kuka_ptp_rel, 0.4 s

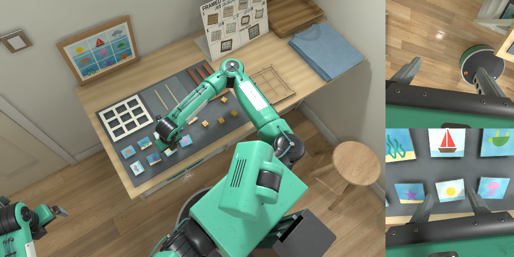R joints 87 19 -92 115 86 -88 100, 442 11 44, 0 0 -100, -7 -100 0, 68. L joints 6 104 12 109 109 -103 22, 423 523 266, 0 0 -100, 0 -100 0, 110. Torso joints 548. Base. Camera 75 247 1188, 29 -30 -91, -67 -74 3

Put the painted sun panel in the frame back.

R: PTP_REL {A1 -1.06, A2 0.19, A3 -0.85, A4 0.05, A5 -1.34, A6 0.62, A7 0.78}
L: PTP_REL {A1 0.07, A2 -0.07, A3 -0.04, A4 0.00, A5 -0.05, A6 -0.05, A7 -0.02}
